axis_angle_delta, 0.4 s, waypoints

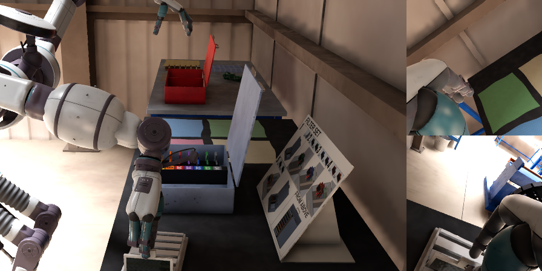R 666 -849 945, 0 -4 -100, -25 -97 4, 5, tips 21 40 153, 24 76 155, 9 54 93. L 686 306 1282, 0 0 -100, -100 0 0, 119, tips 21 13 152, 30 -130 154, 6 -130 154. Base. Camera 745 -1747 1535, 4 94 -34, 100 -3 3

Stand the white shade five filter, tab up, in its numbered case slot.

right position: 0.0 0.0 -0.6; thumb: 0.0 0.0 0.0; index: -0.1 0.0 0.0; middle: 0.0 0.0 0.0
left position: 0.0 0.0 0.0
base: 0.0 0.0 0.0
